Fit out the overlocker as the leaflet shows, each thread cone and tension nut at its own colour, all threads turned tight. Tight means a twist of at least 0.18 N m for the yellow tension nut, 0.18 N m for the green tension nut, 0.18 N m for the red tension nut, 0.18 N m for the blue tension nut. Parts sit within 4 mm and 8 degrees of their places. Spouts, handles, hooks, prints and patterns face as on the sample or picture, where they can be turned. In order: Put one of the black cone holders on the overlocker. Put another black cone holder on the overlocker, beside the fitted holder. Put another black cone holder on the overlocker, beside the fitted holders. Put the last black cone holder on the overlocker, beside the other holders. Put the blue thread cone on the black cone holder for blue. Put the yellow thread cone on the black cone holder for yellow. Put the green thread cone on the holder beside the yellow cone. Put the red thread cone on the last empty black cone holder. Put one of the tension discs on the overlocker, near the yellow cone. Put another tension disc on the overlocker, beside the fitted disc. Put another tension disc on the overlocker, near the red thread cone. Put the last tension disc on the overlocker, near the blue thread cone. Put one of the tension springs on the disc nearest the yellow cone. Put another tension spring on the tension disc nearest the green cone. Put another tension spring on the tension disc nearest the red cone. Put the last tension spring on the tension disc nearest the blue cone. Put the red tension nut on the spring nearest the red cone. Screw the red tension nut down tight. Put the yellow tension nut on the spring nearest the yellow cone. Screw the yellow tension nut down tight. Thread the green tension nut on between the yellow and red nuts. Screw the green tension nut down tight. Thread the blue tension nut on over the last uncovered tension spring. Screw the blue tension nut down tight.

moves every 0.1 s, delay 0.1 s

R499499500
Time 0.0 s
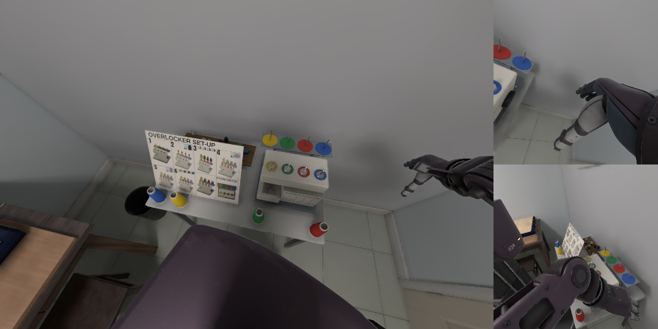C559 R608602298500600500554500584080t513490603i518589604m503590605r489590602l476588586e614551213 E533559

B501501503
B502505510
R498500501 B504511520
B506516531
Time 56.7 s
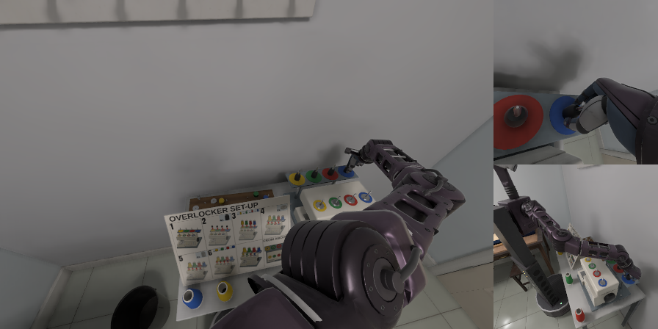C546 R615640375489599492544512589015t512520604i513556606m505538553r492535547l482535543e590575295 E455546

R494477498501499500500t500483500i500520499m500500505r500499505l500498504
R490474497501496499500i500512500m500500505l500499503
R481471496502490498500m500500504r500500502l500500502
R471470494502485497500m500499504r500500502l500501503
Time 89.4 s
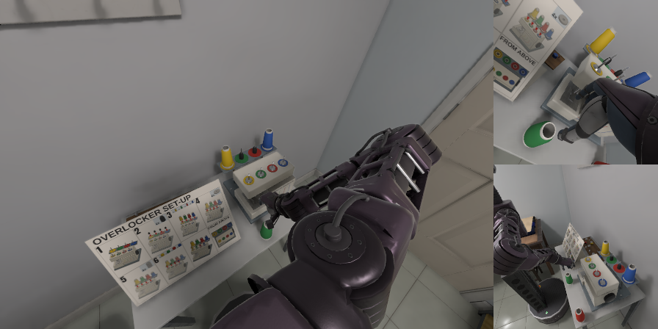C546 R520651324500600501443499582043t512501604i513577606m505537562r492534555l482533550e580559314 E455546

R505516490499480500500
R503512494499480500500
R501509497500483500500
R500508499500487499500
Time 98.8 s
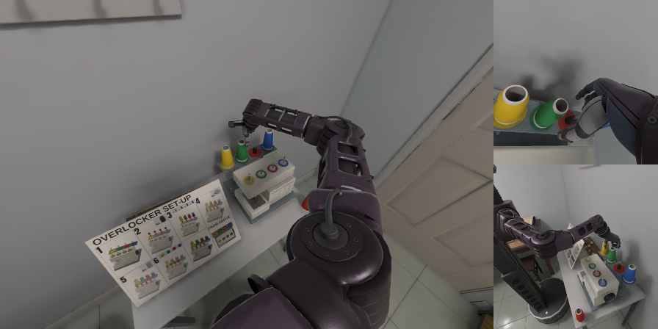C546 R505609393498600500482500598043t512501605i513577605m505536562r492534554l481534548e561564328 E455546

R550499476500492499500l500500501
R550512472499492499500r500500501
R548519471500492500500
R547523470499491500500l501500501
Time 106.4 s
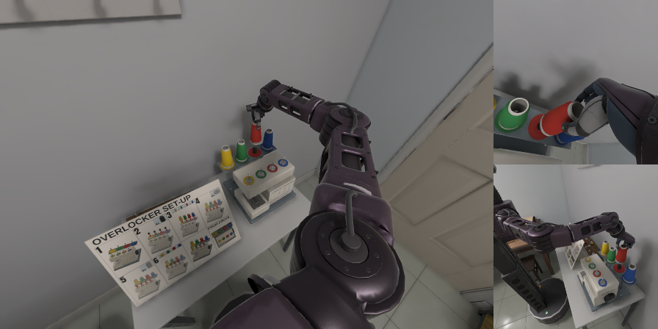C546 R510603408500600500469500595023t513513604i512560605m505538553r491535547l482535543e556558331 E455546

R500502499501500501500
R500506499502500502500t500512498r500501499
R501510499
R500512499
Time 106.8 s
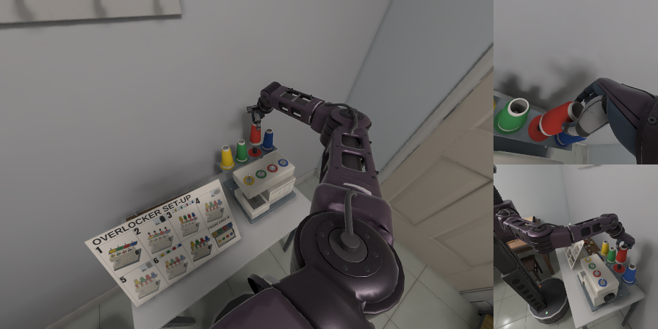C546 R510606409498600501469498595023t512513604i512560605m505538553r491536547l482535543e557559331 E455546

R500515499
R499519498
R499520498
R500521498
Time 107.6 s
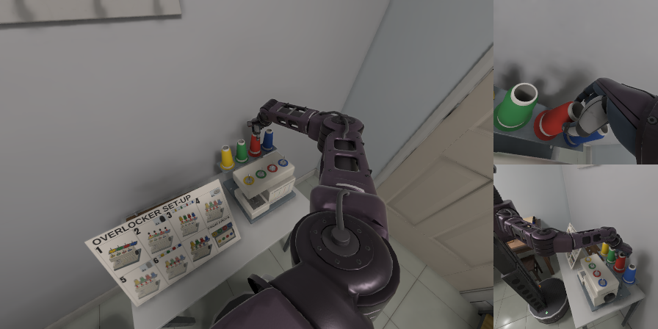C546 R510620409498600501469498595023t512513604i512560605m505538553r491536547l482535543e555563331 E455546

R499506498
hold
R500499499
hold
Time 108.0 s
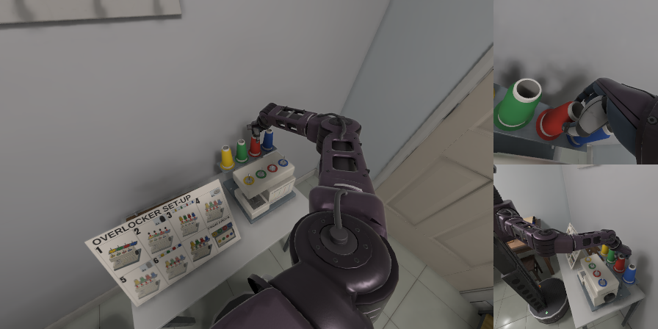C546 R510622409498600501469498595023t512513604i512560605m505538553r491536547l482535543e555564331 E455546

hold
Rt501511499i501490498
Rt501504501i501499501m500500501r500500501
Rt501493502i500511502m500499504r500499502l500500501
Rt501482500i500524499m500498506r500499503
Rt501481499i500526497m500500506r500499504l500499503
Rt500484498m500500505r500498507l501498506
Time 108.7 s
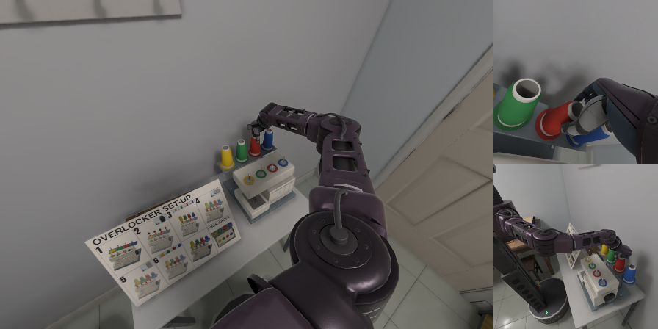C546 R510622409498600501469498595041t513503606i512576607m505536558r491535549l482535544e555564331 E455546

Rt500490498m500500504
hold
hold
hold
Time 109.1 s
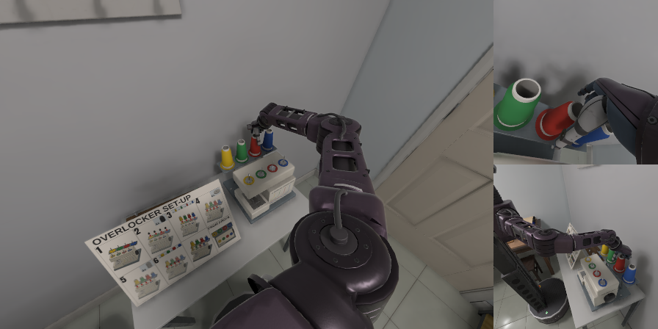C546 R510622409498600501469498595060t513490603i513589604m505536562r491533555l482533550e555564331 E455546

R498488497t500508501i500490499
R496474495500499500500t500511497i500483491
R490459489500496500500t500512494i500484488
R483452482500492499500t500512488i501489488
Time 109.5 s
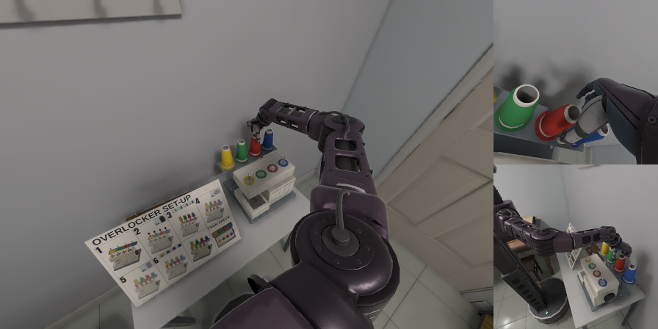C546 R509614407498600501468498595041t513500602i513572597m505536562r491533555l482533550e557562331 E455546

R476452473500490499500t500511488i501492494
R470459465500488500500t500511492i500496498
R467475457499488500500t500504496i500496500
R465488452499488500500t500504499
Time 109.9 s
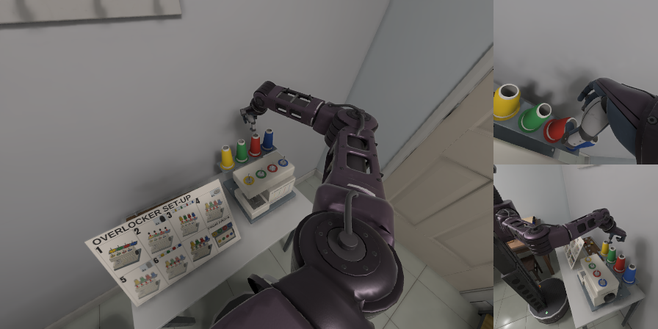C546 R497598393499600501453498588025t513513591i513565591m505536562r491533555l482533550e560558329 E455546

R464498448499488499500i500498500
R464502446499488499500e503499499
R466504445499488499500i500497500e499498501
R467505445499488500500i500500501
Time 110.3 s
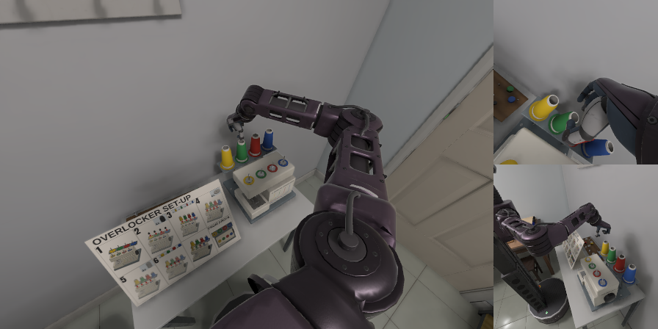C546 R484599374500600501440499580022t513515591i514562591m505536562r491533555l482533550e561557329 E455546

R467506445499487500500t500501500i500498500
R469506447499488500500i500501500
R473505455499490500500
R480504465499492500500
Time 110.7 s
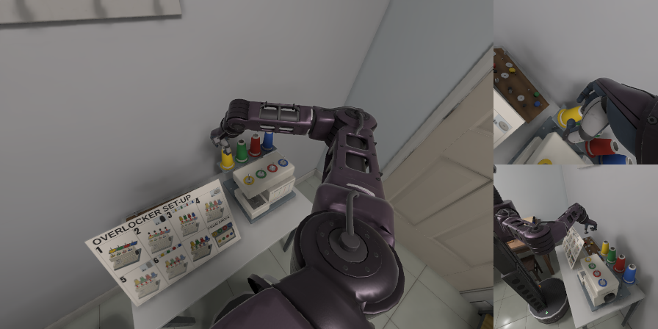C546 R474601357500600500430500571021t513516591i514563592m505536562r491533555l482533550e558558331 E455546

R488502479t500499500i500501500
R495501491500498500500
hold
hold
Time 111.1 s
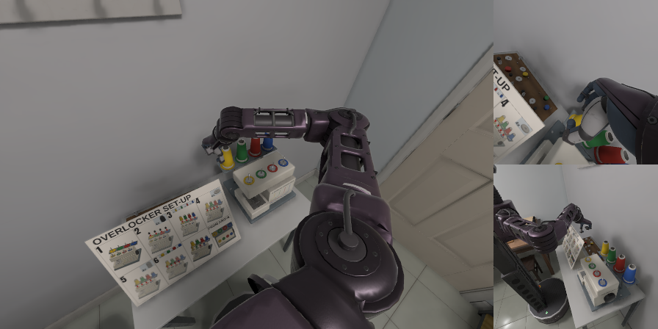C546 R471601352500600500427500568022t513515591i514564592m505536562r491533555l482533550e556559331 E455546

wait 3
R501500498
hold
hold
R499499499
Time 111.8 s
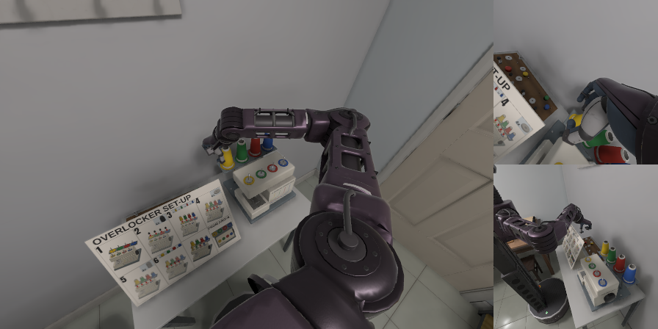C546 R472602352500600500427500568022t513515591i514564592m505536562r491533555l482533550e557559331 E455546

hold
B501500501
B504498509
B511495523
B519491540
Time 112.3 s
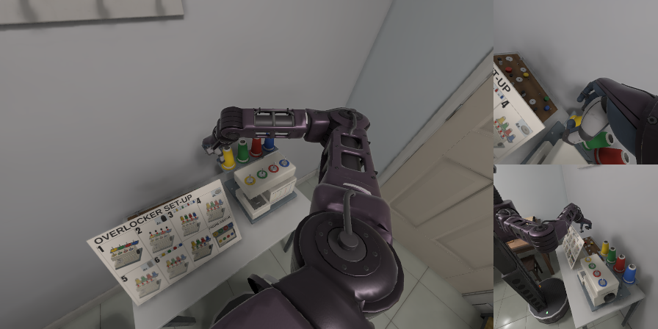C546 R471601352500600500427499568022t513515591i514564592m505536562r491533555l482533550e556559332 E455546

B526489555
B531487566
B534486573
B535486573
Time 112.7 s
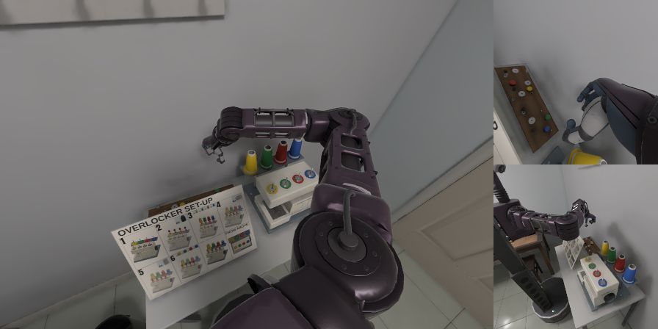C546 R472602352500600500427500568022t513515591i514564592m505536562r491533555l482533550e560559328 E455546

B533487569
B529488561
B522490549
B515493534
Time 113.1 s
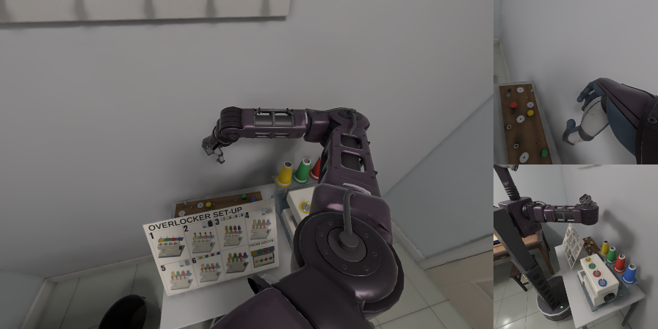C546 R472602352500600500427500568022t513515591i514564592m505536562r491533555l482533550e557559330 E455546

B507497516
hold
hold
hold
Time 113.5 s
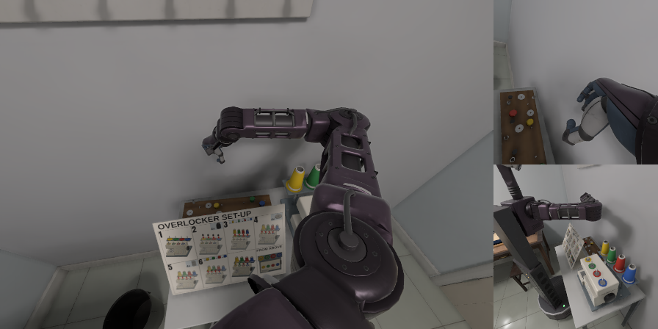C546 R472601352500600500427500568022t513515591i514564592m505536562r491533555l482533550e556559331 E455546

hold
hold
hold
hold
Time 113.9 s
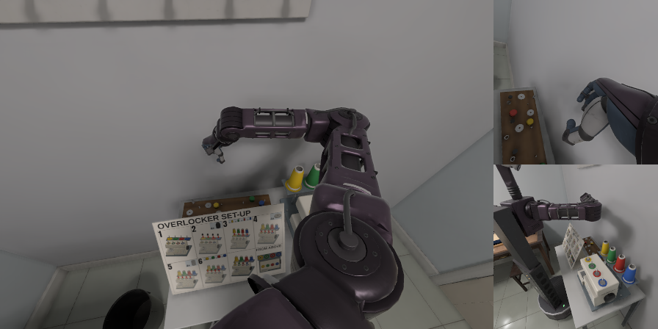C546 R472602352500600500427500568022t513515591i514564592m505536562r491533555l482533550e557559331 E455546

R494490498500501500500
R485483497500502500500
R470486496501503500500
R459497494501503500500
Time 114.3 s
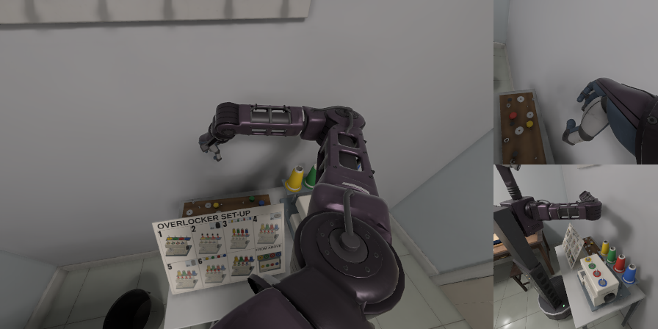C546 R467597351500600500429500570022t513515591i514564592m505536562r491533555l482533550e551559333 E455546

R452514492501504500500
R452529490500506500500
R458543489500509501500e454513506
R465549488501512501500e457516502
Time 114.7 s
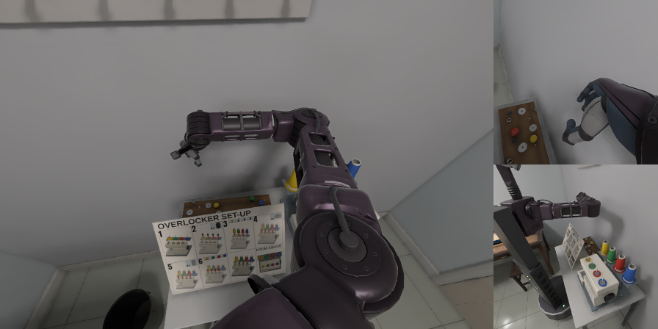C546 R450607348500600500434500575022t513515591i514564592m505536562r491533555l482533550e533563337 E455546

R472553489501512501500e464521499
R477556489501510501500e467530495
R481559492501506501500e474532493
R483559493e478531491
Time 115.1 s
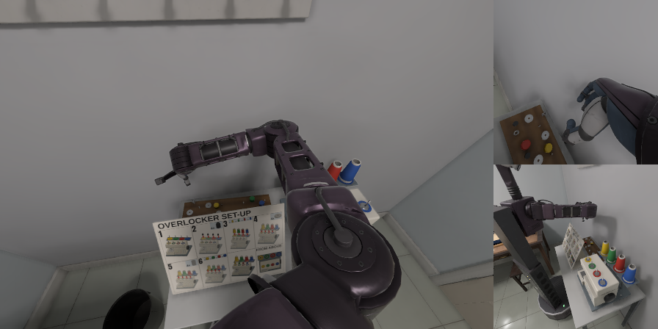C546 R440628345499600501445499583022t513515591i514564592m505536562r491533555l482533550e520573336 E455546

R485560495501497501500
R486560497501493501500
R488560499501488501500
R489560500501485501500
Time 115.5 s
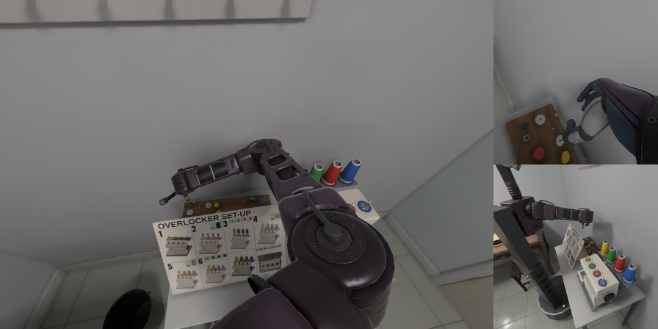C546 R434651344498600502439498579022t513515591i514564592m505536562r491533555l482533550e514585332 E455546

R490560501501483501500
R490558502501482501500
R492549502501484500500
R494537501501487500500
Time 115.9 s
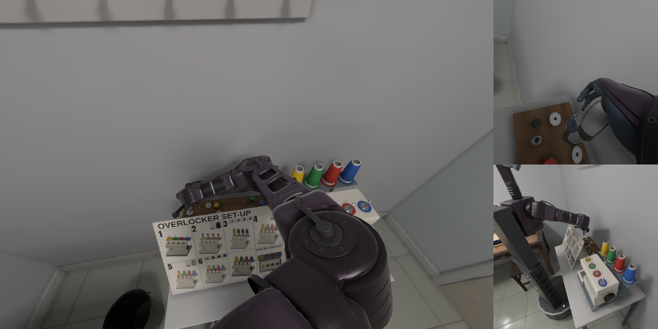C546 R430674345498600502422497562022t513515591i514564592m505536562r491533555l482533550e508594325 E455546

R497520501
R500508500500497501500
hold
R500499500
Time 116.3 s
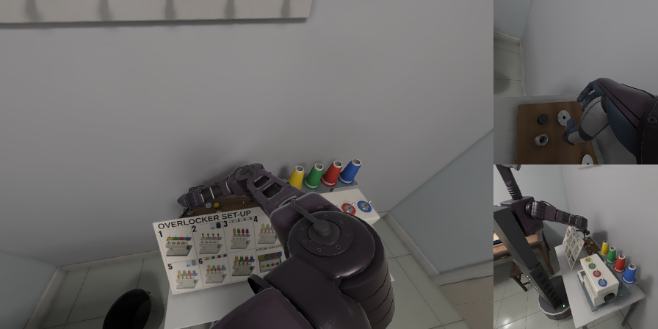C546 R430678345497600502419497559022t513515591i514564592m505536562r491533555l482533550e506597323 E455546

hold
hold
R499509499
R499519500
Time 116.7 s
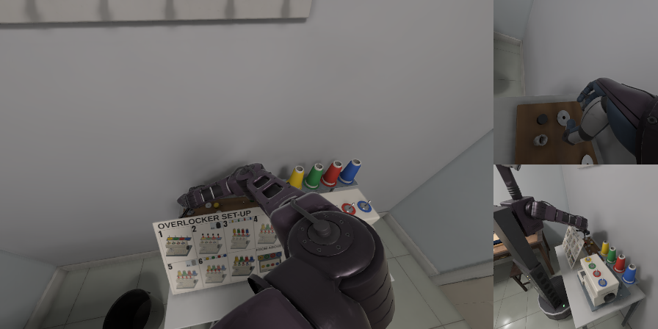C546 R430680346497600502419497559022t513515591i514564592m505536562r491533555l482533550e505597323 E455546

R500525500
R500522499
R500513499501500500500
R500506499
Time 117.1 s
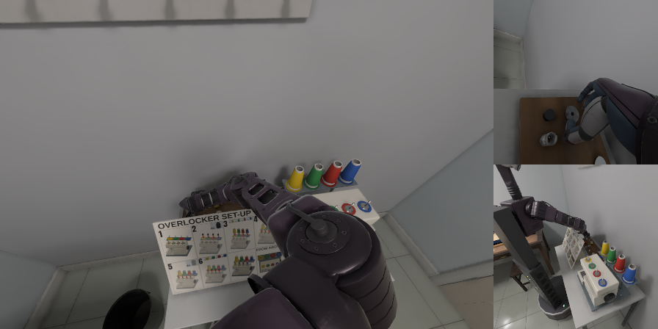C546 R430687346497600502419497559022t513515591i514564592m505536562r491533555l482533550e501602318 E455546

hold
hold
R500499499
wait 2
R501499499
hold
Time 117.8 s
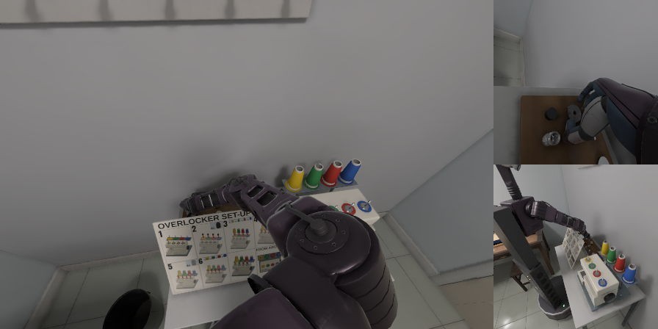C546 R430687346497600502419496559022t513515591i514564592m505536562r491533555l482533550e501602317 E455546

hold
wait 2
R500501499
R500503499
R500505499
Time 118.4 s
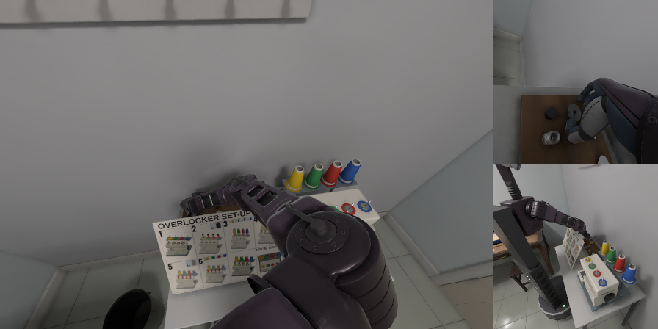C546 R430688346497600502419496559022t513515591i514564592m505536562r491533555l482533550e501603317 E455546

R500505499
hold
R500499499
Rt501500501
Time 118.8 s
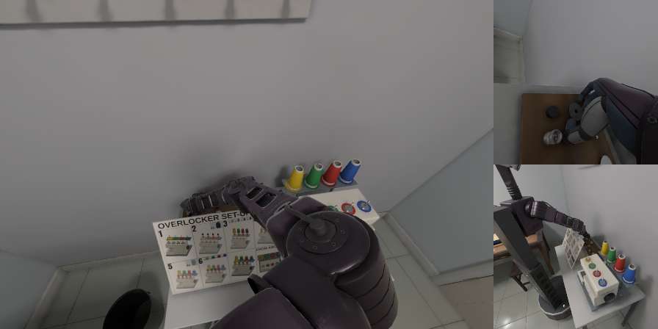C546 R430689346497600502419496559022t513515590i514564592m505536562r491533555l482533550e500603317 E455546

hold
hold
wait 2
Rt501505500i501495500
R500500498
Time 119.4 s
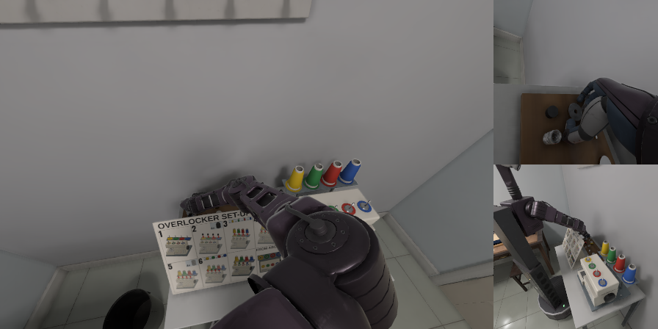C546 R430689346497600502419496559022t514515591i514563592m505536562r491533555l482533550e500603317 E455546

Ri500495500
Rt500503500i500495500
Ri500495500
Rt500502500i501495500
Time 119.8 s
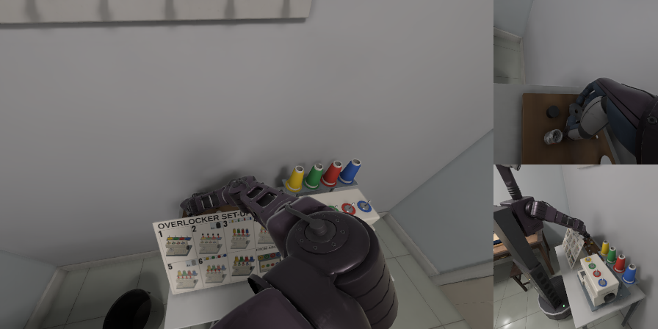C546 R430689346497600502419496559014t514520591i514557592m505536562r491533555l482533550e500603317 E455546

Rt500499499i500499499
Rt500502498i500497498m500500498r500500498l500500498
Rm500500497
Rt500504499i500496499r500500497
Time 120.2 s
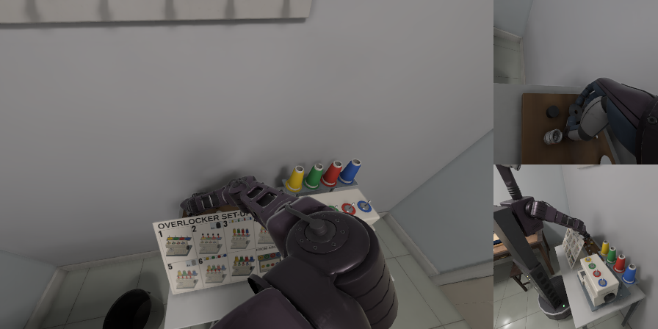C546 R430689346497600502419496559014t514520590i514556591m506536561r491533554l482533548e500603317 E455546

Rm500500497l501500498
Rm500500497r500500498
Ri501495499r500500498l501500498
hold
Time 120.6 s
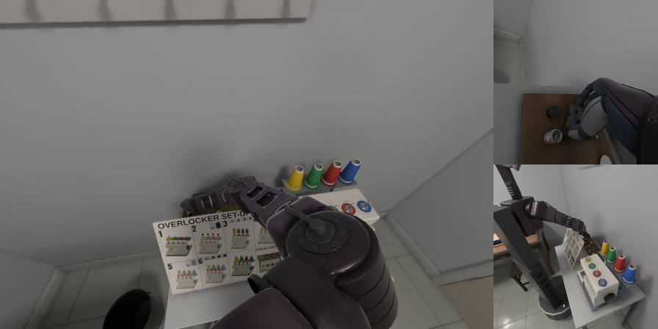C546 R430689346497600502419496559013t514521591i514556592m506536557r492533551l483533546e500603317 E455546

Rm500500498r500501498l500501499
R499499499
R499498499
R500497499
R503491499m500501499r500501499l500501499
